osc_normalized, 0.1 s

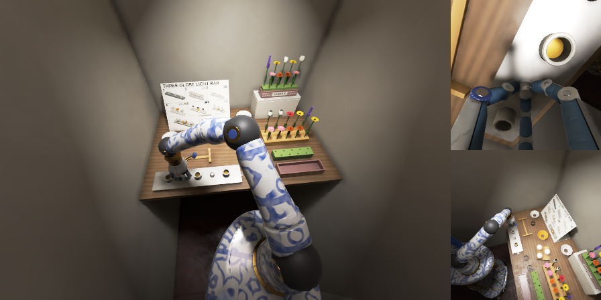R 350 447 42, 1 0 -100, -96 -29 -1, 20, tips 0 -19 147, 16 9 147, -15 8 147. Base. Camera 14 164 754, 61 11 -79, 17 -98 0

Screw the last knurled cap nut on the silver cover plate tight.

[0.002, -0.006, -0.004, 0.000, 0.000, -0.131, 0.95, 0.000, 0.012, -0.008, -0.021, -0.013, -0.016, 0.020, -0.013, -0.017, 0.000, 0.000, 0.000]
